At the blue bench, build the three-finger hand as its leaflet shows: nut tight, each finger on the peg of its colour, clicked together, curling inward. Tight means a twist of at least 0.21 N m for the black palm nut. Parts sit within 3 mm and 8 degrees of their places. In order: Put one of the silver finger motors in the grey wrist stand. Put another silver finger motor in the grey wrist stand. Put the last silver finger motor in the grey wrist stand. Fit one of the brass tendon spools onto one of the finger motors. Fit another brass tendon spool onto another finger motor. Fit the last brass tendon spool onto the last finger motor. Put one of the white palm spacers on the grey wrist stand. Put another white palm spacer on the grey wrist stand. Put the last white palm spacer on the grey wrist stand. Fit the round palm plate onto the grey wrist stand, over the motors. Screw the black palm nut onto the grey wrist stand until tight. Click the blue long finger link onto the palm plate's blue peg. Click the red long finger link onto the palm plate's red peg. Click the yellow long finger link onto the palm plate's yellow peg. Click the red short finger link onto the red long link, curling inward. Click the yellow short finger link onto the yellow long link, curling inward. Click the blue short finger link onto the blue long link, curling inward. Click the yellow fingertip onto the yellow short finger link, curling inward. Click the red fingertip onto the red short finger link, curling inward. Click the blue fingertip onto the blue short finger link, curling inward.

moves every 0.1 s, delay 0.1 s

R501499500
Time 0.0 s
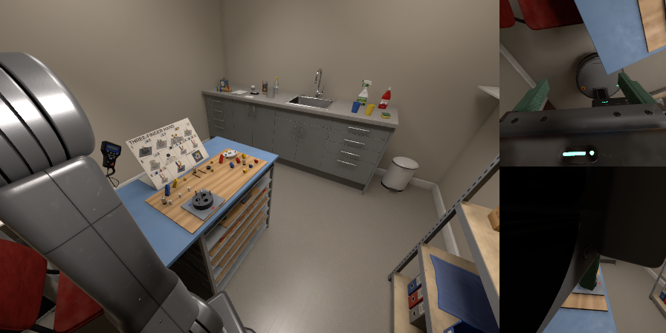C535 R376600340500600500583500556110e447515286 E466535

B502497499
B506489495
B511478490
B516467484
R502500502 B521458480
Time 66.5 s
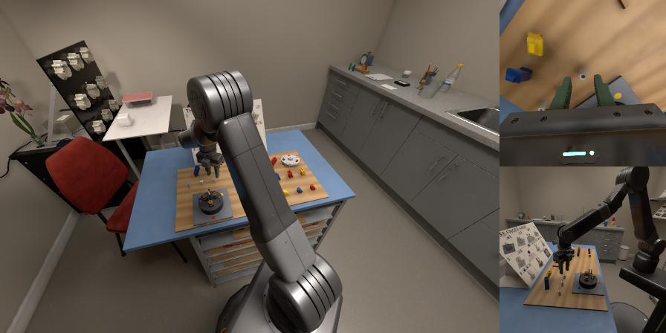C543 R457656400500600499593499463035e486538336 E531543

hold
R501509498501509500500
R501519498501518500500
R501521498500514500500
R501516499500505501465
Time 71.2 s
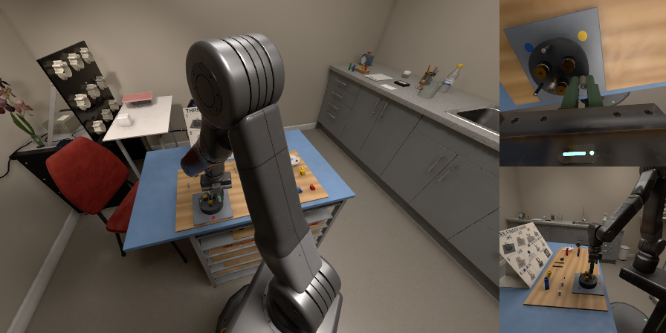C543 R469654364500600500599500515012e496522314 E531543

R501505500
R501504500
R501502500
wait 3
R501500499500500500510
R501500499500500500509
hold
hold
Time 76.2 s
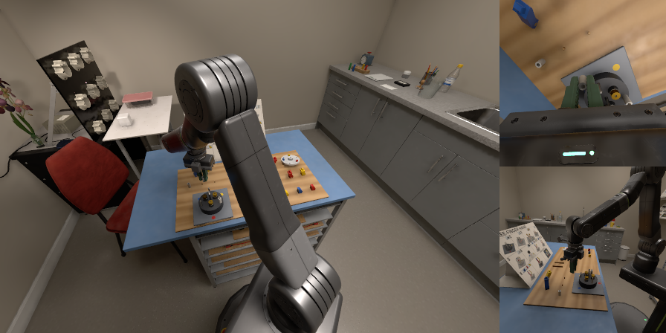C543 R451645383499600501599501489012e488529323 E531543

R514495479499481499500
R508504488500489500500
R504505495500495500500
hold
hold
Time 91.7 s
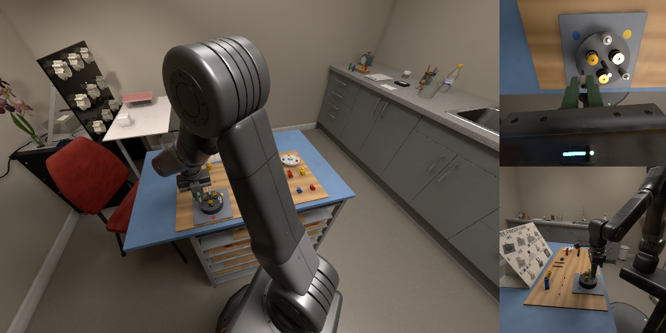C543 R451647359500600500595500531012e491522308 E531543

hold
R501499499
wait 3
R501501499
R501503499
R500505499
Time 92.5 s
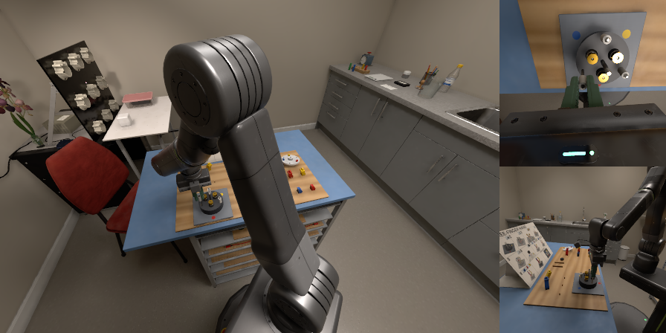C543 R451646359500600500595500531012e491522308 E531543

R500505500
R501505500501500500500
R501505500
R501505499
R501504499
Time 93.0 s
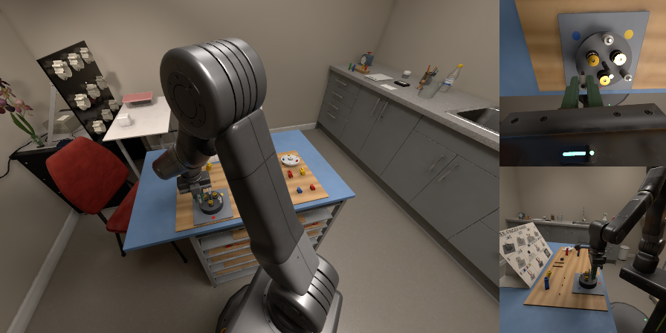C543 R451649359500600501595500531012e490523309 E531543

R501504500
R501505500
R501505500
R501504499
R501504499
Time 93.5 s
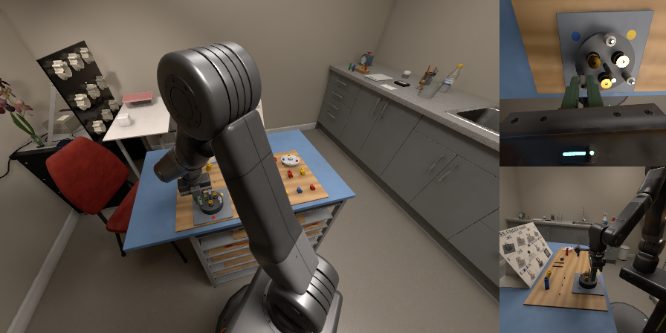C543 R451652359500600501595500531012e488524310 E531543

R501505500
R501505500
R501505500
R501505500
R501504500
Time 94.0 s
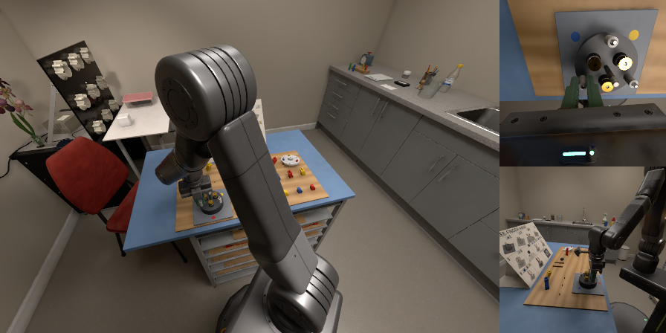C543 R451654359500600501595500531012e487525311 E531543

hold
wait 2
R501499499500500500510
R501499499500500500509
hold
hold
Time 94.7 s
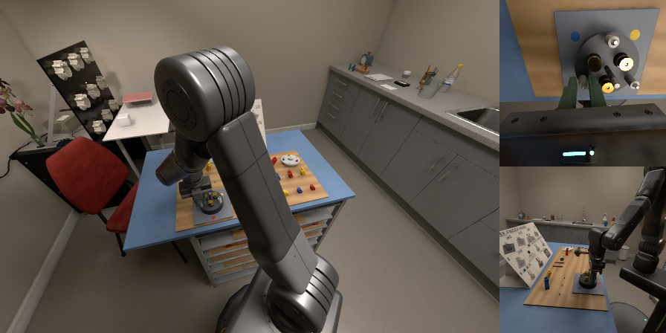C543 R451655359500600501595500531022e486525311 E531543

R501497500
R501485500
R501471501500500500521
R506461504
R514459509499500500500
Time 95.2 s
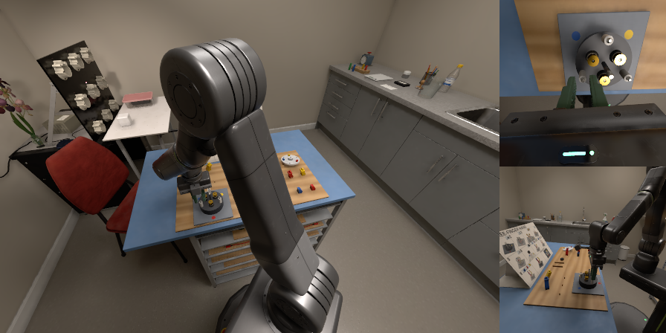C543 R451647359500600501595500531021e490522309 E531543

R526473520
R537490529499500500500
R542502533498500499500
R543505533
R543506533499500499500
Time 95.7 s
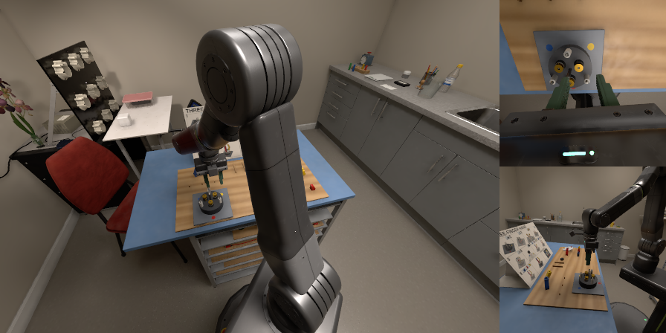C543 R467638372500600498595501531042e500519310 E531543

R544506532499500499500
R544507532498500499500
R543506533498500499500
R543506533498500499500
R543506532499500499500
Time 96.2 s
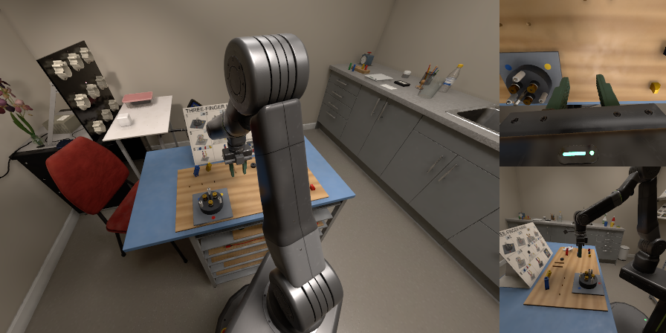C543 R490642390501600495595501531042e506523323 E531543

R543506532499500499500
R542506531498500498500
R542506532498500498500
R542506532498500499500
R543505532
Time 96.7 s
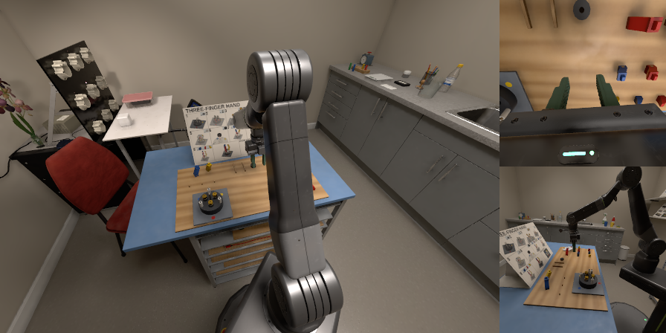C543 R513645408503600491595500531042e513530338 E531543

R543505532499500499500
R542506531498500499500
R542506531498500499500
R542507531499500499500
R542508531499500499500
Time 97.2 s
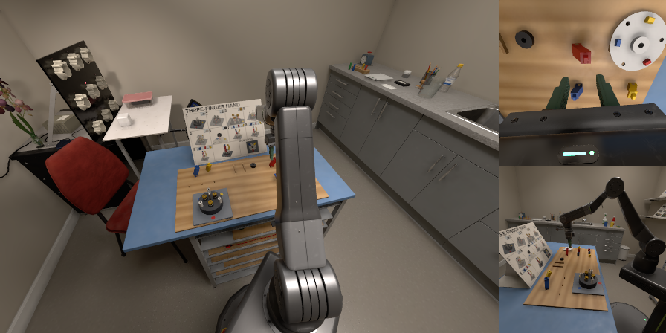C543 R535649425504599487595501531042e523541353 E531543

R539509529499500499500
R536510527499500499500
R528509520
R520507513
R510502506500500499500
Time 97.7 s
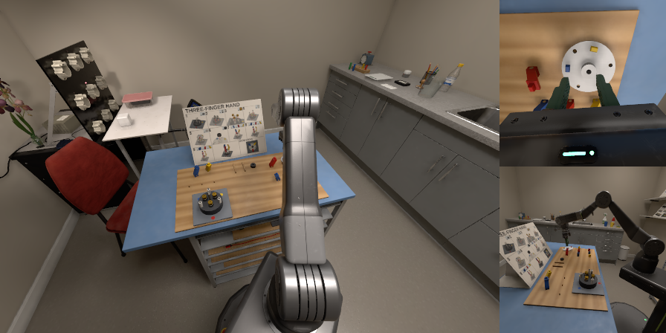C543 R553654439505599485595500531042e532556366 E531543

R503500501
R500499499500500500500
R500499499
R500501499
R501509497499500500500
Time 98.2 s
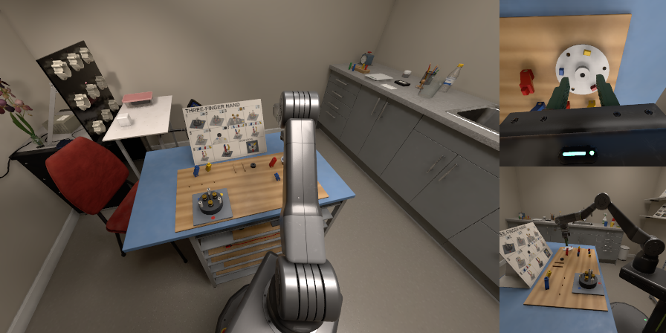C543 R555655441505599484595500531042e533558368 E531543

R501517495
R501519495499500501500
R501515496
R501507497500500500500
hold
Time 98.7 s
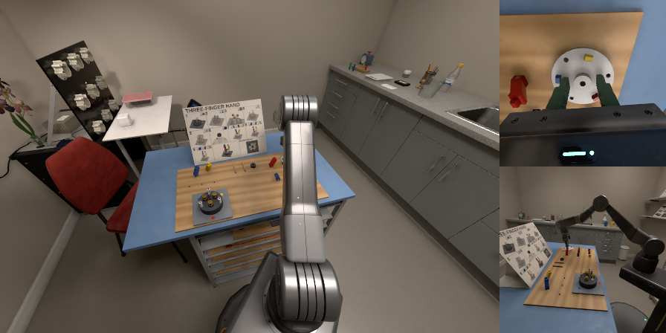C543 R555663439504598482595501531042e534561370 E531543

hold
R500499499500500500460
R501499499500500500460
R501499499500500500460
R500499499500500500470
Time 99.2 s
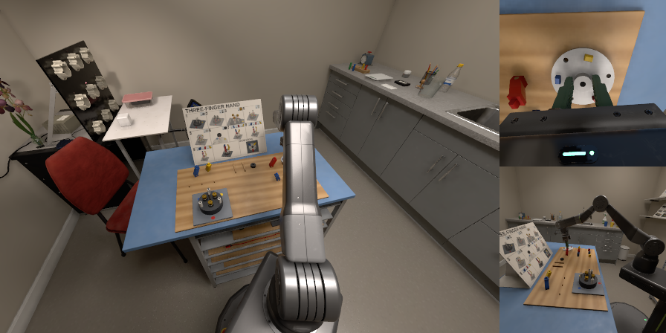C543 R556663439505598482595501531027e534562370 E531543

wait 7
R500499498
R500498497
hold
hold
hold
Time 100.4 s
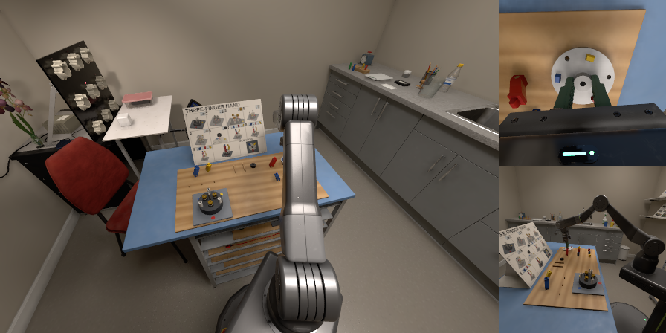C543 R555663439505598482595501531026e533561369 E531543

R498484498501501500500
R494469494501502500500
R482462485502503500500
R470466476502505499500
R461474469502506499500
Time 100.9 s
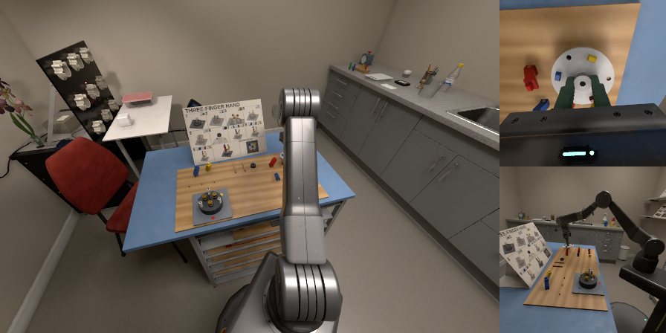C543 R552653436504599484596501529026e532553364 E531543

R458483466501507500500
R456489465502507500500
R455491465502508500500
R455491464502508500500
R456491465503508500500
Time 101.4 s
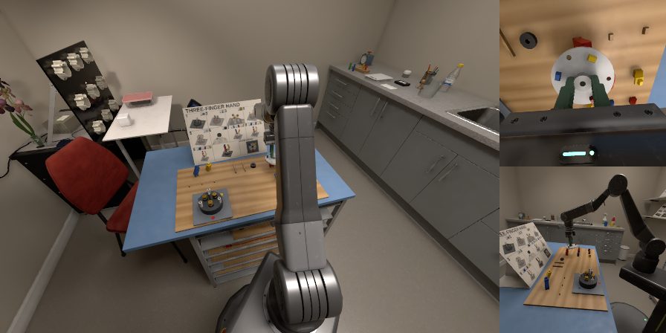C543 R529644419504599487599498516026e521536348 E531543

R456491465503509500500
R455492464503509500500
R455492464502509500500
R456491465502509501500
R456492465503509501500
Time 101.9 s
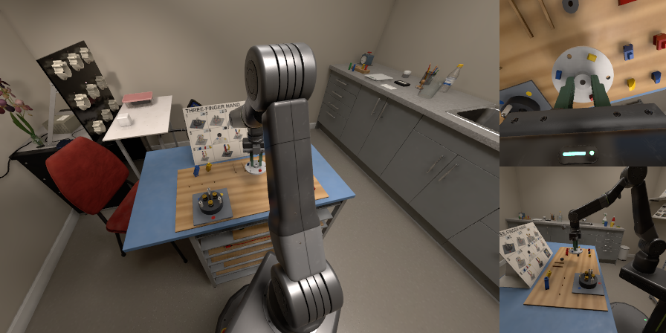C543 R505640400503600492600497500011e512526332 E531543

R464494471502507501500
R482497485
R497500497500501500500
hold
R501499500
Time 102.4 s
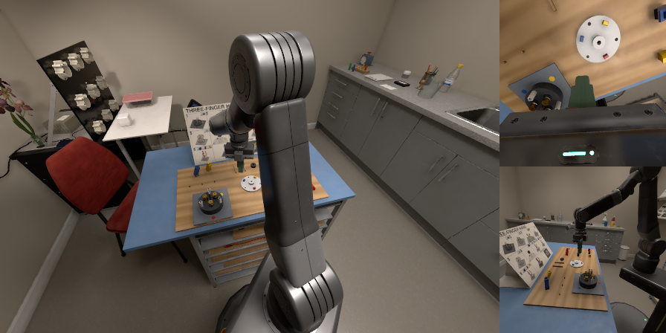C543 R491638389502600495599498490000e508522322 E531543

R501500499500500500540
R506505502501496500540
R514513507501490501540
R520525511502485501538
R522536513503483501500
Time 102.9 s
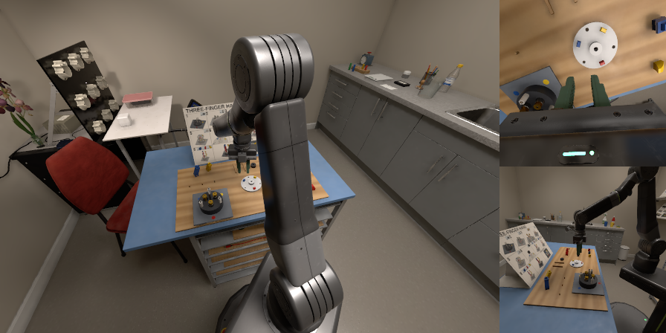C543 R495642392502600496600498499036e508523324 E531543

R519535510503483501500
R514527507502485501500
R508515504502490501500
R504505501501496500500
hold
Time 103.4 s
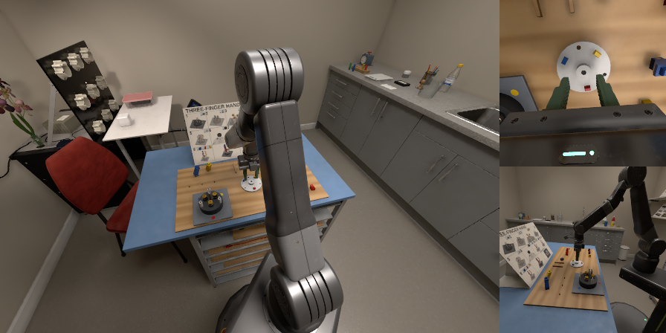C543 R502656396500600500597500524042e508529335 E531543

hold
R500509500500490501500
R501519501500482501500
R501521501500487500500
R500516500500495500460
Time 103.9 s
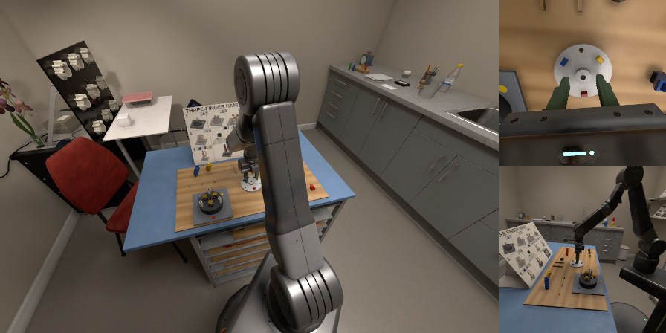C543 R502662397500600500592500539042e507531337 E531543

R500509499500499500460
R501503499500500500460
hold
R500499499501500500464
hold
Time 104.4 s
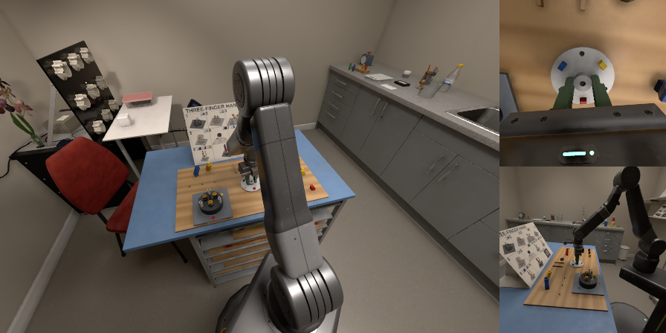C543 R502665397500600500591500541028e506533341 E531543

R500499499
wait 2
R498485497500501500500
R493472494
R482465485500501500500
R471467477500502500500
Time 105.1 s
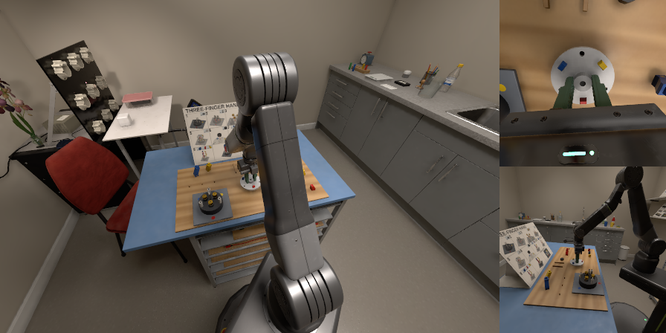C543 R501660396500600500592500540027e507530336 E531543

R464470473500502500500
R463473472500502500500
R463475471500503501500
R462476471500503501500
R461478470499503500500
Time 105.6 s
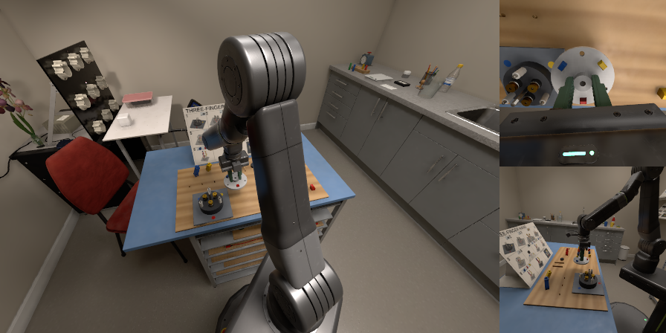C543 R482644383500600501593499536027e504521319 E531543

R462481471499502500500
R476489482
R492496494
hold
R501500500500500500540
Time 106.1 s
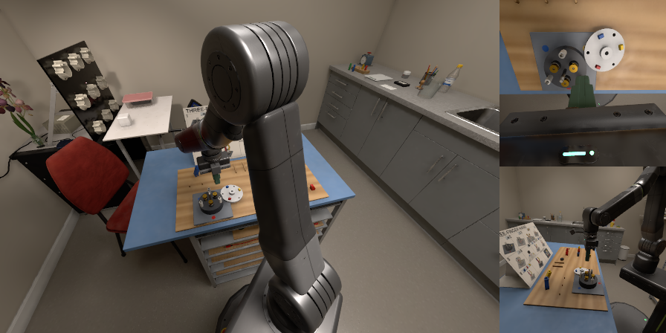C543 R468637372500600501594499534000e502518310 E531543

R505500502500500501540
R511502506499500503540
R517513510499500505530
R520527513498500506500
R521534513498500506500
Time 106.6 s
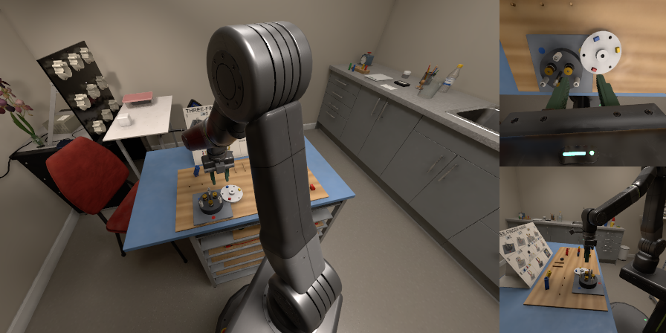C543 R471639375496600500594504534042e503519312 E531543

R519534512498500506500
R515527509499500506500
R511519507499500505500
R507509503
R503503501500500501500
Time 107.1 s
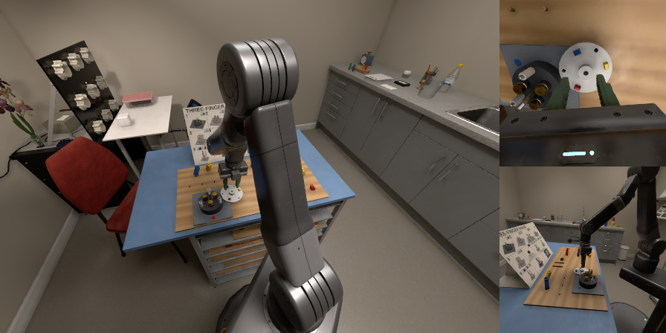C543 R480655380486599496593515533042e503525325 E531543

hold
R500499499
hold
R500506498
R498515498
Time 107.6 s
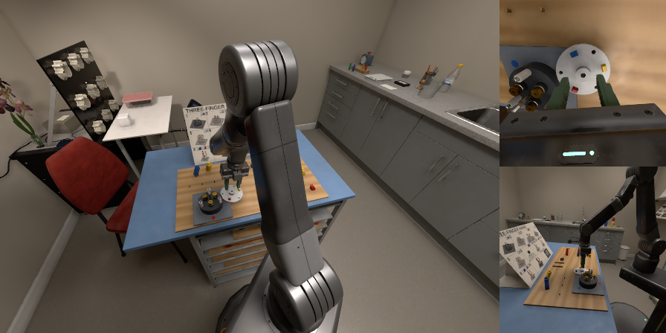C543 R481656381485599496593516533042e503525326 E531543

R497518498501500500500
R498515498
R500509498
hold
hold
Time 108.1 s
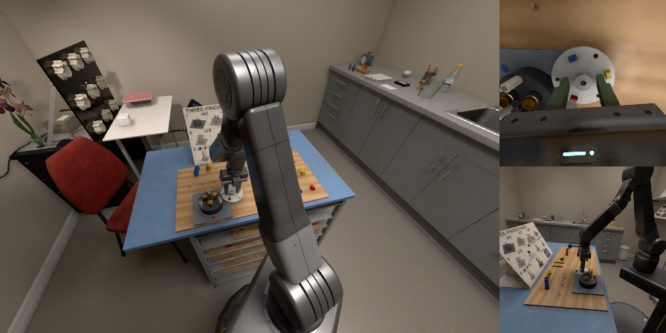C543 R480663380485599497593515533042e500528330 E531543

R501499499500500500460
R500500500500500500460
R500500500500500500460
R501499499500500500460
hold
hold
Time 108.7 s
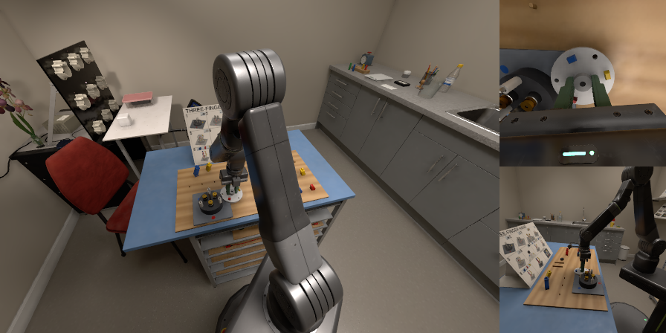C543 R480663380485599496593515533027e500529331 E531543

hold
hold
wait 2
R500484500
R499467499
R494455494501495499500
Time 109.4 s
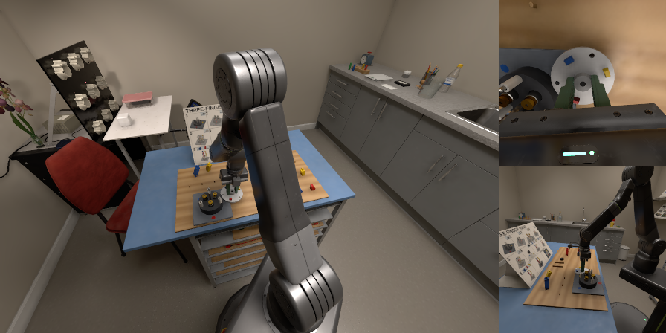C543 R480661380485599496593515533026e501527329 E531543

R487452489502490497500
R476456482503485495500
R468464476503481494500
R464476473503480493500
R466486475503481493500
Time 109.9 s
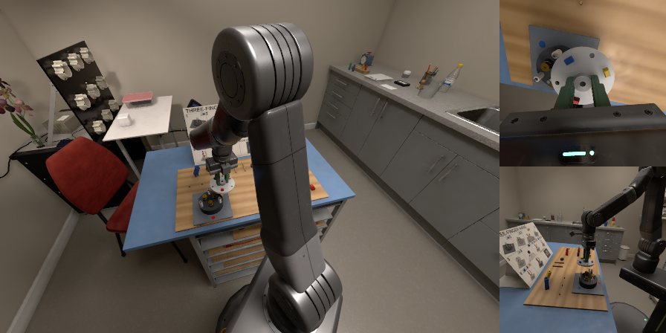C543 R470639373493600498585507553026e504519312 E531543

R476499482502486495500
R487508490500491498500
R496508496
R500502499500499500500
R501499499
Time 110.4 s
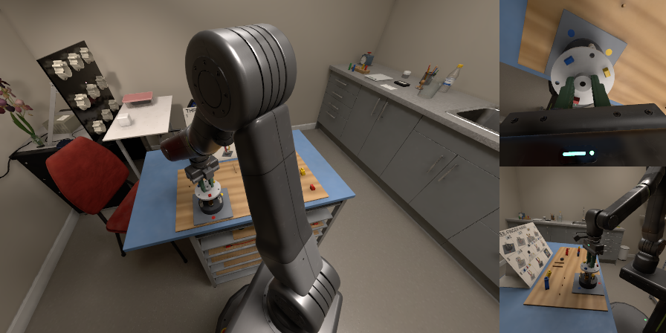C543 R459638365501600500571500570026e498519307 E531543

hold
hold
hold
R501499501
R502499501
hold
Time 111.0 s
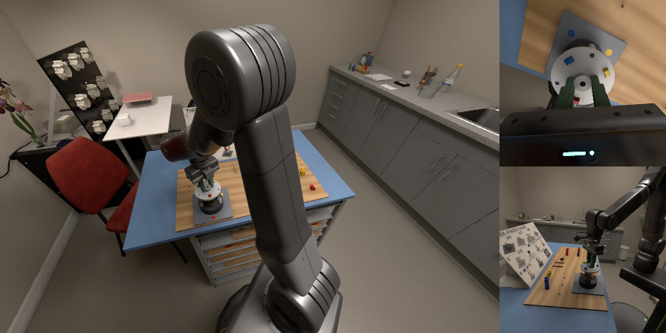C543 R459638365501600500571499570026e498519307 E531543

hold
hold
R501501500500502500500
R501503500500505500500
R500504500500507501500
R500505500500507501500
